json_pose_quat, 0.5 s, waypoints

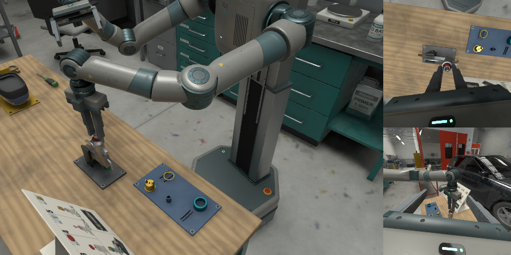R 670 -161 464, 22 96 -19, 96 -25 -15, 128. L 746 35 214, 0 0 -100, -45 90 0, 30. Base. Camera 921 822 889, -44 -61 -66, -82 58 1
{"right": {"position": [0.670, -0.161, 0.464], "rotation": [0.434, -0.639, -0.433, -0.464], "gripper": 0.128}, "left": {"position": [0.746, 0.035, 0.214], "rotation": [0.002, 0.229, -0.973, -0.001], "gripper": 0.030}, "base": [0.000, 0.000, 0.000]}

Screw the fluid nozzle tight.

{"right": {"rotation": [0.434, -0.640, -0.433, -0.463]}, "left": {"position": [0.747, 0.034, 0.214], "rotation": [-0.001, 0.689, -0.725, 0.000]}}
